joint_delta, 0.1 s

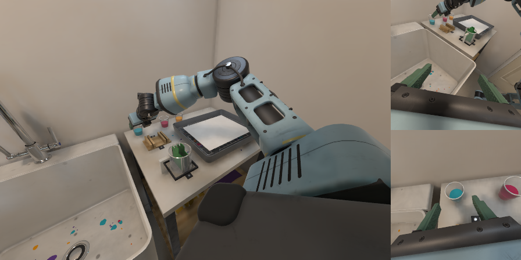R joints -26 137 39 82 -108 37 67, 733 -412 85, 71 -17 -68, -24 -97 0, 74. L joints 76 30 -17 126 -90 86 -11, 448 86 165, 14 -86 -50, -99 -17 1, 110. Torso joints 333. Base. Head -58 32. Camera 186 -76 406, 46 -72 -52, -84 -54 0

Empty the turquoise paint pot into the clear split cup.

R483506500486483486515500 L500500501500501500500500 E501500
